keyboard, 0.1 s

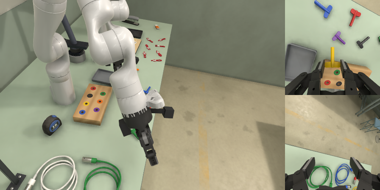R 70 506 281, 38 85 -37, 10 -44 -89, 85. L -59 613 708, 5 99 -12, 14 -13 -98, 41. Camera 717, 7 71 71, 100 -9 0

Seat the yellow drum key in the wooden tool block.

L> a11 r3 s8 k1 q2 j5 x10
